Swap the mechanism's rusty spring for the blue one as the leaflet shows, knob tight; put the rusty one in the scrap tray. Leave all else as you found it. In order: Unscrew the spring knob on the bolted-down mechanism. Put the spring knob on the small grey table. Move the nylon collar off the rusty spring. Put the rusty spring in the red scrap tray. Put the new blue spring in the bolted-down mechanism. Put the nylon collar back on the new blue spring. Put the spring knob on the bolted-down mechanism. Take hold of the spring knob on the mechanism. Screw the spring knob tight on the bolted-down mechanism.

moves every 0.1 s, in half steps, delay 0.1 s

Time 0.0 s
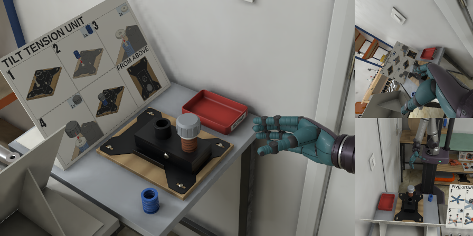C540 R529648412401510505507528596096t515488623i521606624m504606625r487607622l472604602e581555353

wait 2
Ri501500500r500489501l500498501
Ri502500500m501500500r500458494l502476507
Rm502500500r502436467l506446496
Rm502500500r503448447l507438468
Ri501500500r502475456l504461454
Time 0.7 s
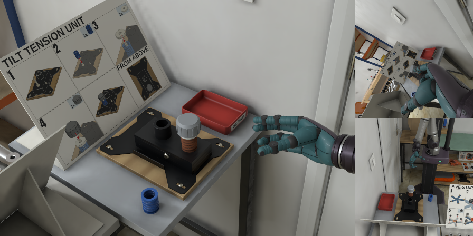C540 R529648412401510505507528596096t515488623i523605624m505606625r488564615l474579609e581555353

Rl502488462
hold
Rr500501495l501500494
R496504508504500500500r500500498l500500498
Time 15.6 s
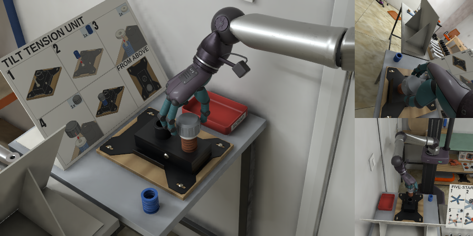C540 R495673454501600501405501470061t516509625i524586626m507585625r490541559l478540554e592612416

R500500496500628504500r500501503l500500502
R500502496500620502500i500499500r500500502
R502498496500608502500r500500502e366348387
R502494498502596502500l500500502
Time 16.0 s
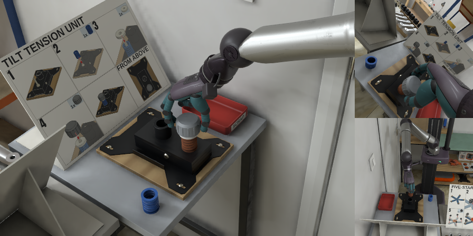C540 R495673453501600499411502545061t516509624i524585626m507584625r490541564l478540557e588585401

R504492500502590502500r500500501
R502490502504588502500
R502490502504590500500l501499501e365466413
R500490502504594500500
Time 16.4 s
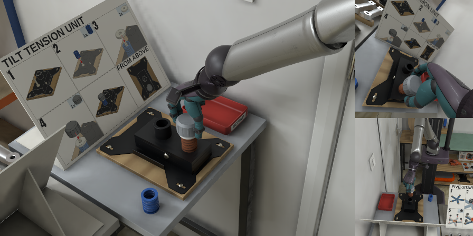C540 R495674453500600498449501586061t516509624i524584626m507584625r490540566l478540559e563568383

R502492502502608500500
R502494502502622500500
R502496500502634498500
R502496500502638498500e407556517
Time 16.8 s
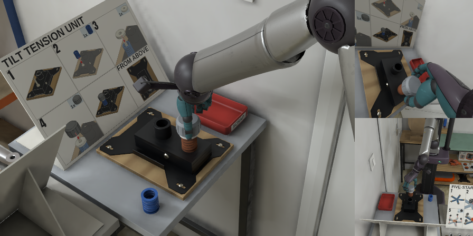C540 R495673453499600499518501598061t516509624i524584626m507584625r490540566l479539560e540569373

R500498498500640498500
R502498496500632498500
R500500494498594498500
hold
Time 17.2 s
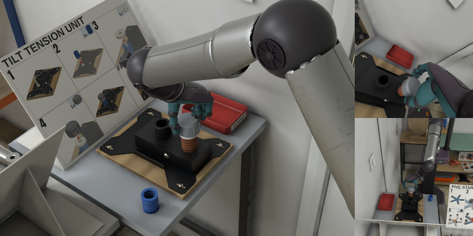C540 R495672454499600501579501561061t516509624i524584626m507584625r490540566l479539560e529577377

hold
hold
hold
hold
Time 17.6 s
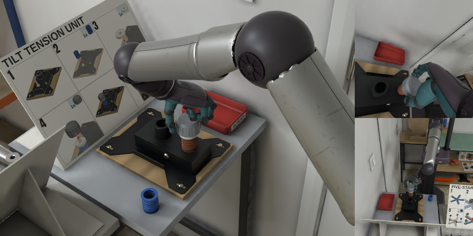C540 R495672453500600500590500544061t516509624i524584626m507584625r490540566l479539560e525581380

hold
R504498498
hold
R504498500
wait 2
R502498500500498500500t499512500i500489500m499488500
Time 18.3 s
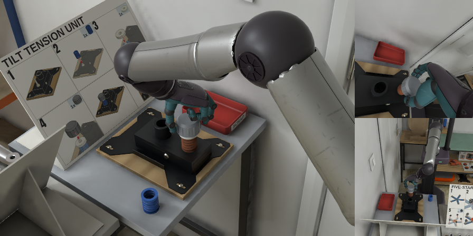C540 R495672453500600500590500544061t516509624i524584626m507584625r490540566l479539560e525581380

R502498498500492500500
R502498498500476500500t500511500i500489500m500489500
R504498500502456500500t500503499i500502499m500502499
R502498500500420500500t500512498i499499499m500499498r500500497l500500498e545452475
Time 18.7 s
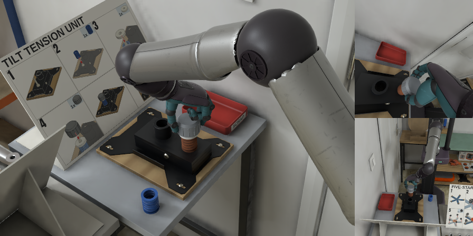C540 R495672453500600500586500551048t515513625i524576626m506576626r490540566l479539560e526580379

R502498500500390500500t501520496i499496498m500495497l501500497
R504498500500370500500t500519497i499494499m500493498
R504498500502364500500t500521496i499490499m500489498r500500497l501501497
R504498500502368500500e594460499
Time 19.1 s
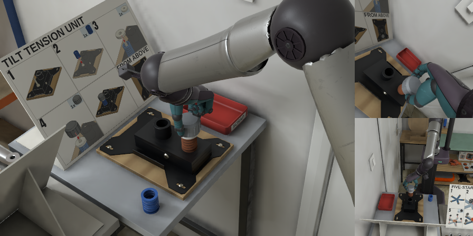C540 R495673453500600499538501592047t516515624i523577625m506577625r491540563l479539557e535571374

R504498500500374500500r500500497l500500498
R504500498500386502500m500490498r500500497l500500498
R504500500500398502500
R504500500500408502500t499520497r499501497l500501498
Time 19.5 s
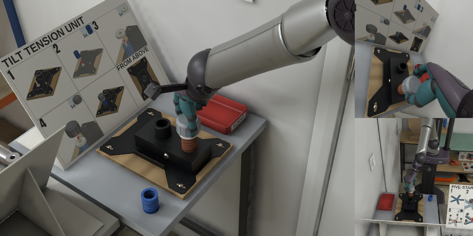C540 R495673453501600499466501594046t516516624i523577625m506577625r491540559l479540554e552566376

R502502500500410502500
R502500500500406502500e669594615
R502500500500402502500r500501499l500501498
R504498500498394502500
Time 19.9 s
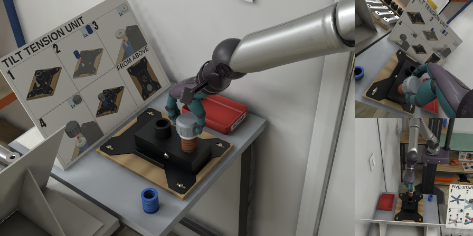C540 R495673453501600500421501562046t514515624i523576625m506577625r490541557l479541552e576573391

R504498502498382502500
R504498502498372502500t501521496i500491499r500501499
R504498500498366502500e491664585
R504498500498362502500
